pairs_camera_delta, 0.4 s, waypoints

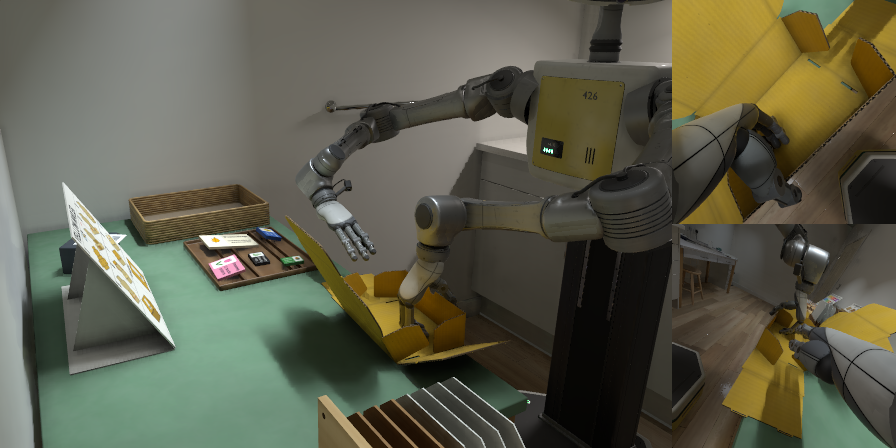R 43 81 1373, 24 96 18, 35 9 -93, 39, tips 31 105 101, 29 155 104, 5 166 110, -19 156 105. L 203 197 1156, 49 78 39, 84 -55 3, 64, tips 11 -3 133, 24 -82 135, 6 -85 134, -12 -85 132. Base. Camera 1396, 0 -95 -33

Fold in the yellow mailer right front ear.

R: position x=+13 y=+14 z=+66 rotation rx=+8.9 ry=-5.6 rz=+12.7 grip=-1 thumb thumb_x=+0 thumb_y=+0 thumb_z=+0 index index_x=-1 index_y=-1 index_z=+1 middle middle_x=+0 middle_y=+0 middle_z=+0 ring ring_x=+0 ring_y=+0 ring_z=-1 | L: position x=+1 y=+7 z=+2 rotation rx=+0.4 ry=+0.6 rz=-0.8 grip=+1 thumb thumb_x=+0 thumb_y=-4 thumb_z=+0 index index_x=+0 index_y=-5 index_z=+0 middle middle_x=+0 middle_y=-5 middle_z=+1 ring ring_x=+0 ring_y=+0 ring_z=+0 | base forward=+0 left=+0 turn_left=+0.0
